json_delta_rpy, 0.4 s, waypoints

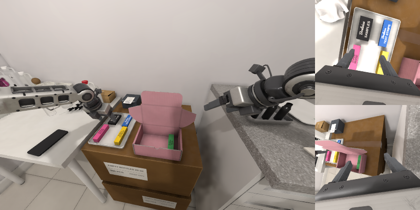R 465 -192 978, 56 35 -76, 27 -94 -23, 95. L 540 322 822, 34 -3 -94, -6 -100 1, 74. Base. Camera 128 8 1205, 83 7 -55, 9 -100 0

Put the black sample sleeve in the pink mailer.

{"right": {"position": {"x": 0.2, "y": -0.1, "z": -0.2}}, "left": {"position": {"x": 74.8, "y": 19.1, "z": -27.3}, "rotation": {"roll": 0.2, "pitch": -2.1, "yaw": 0.3}}}
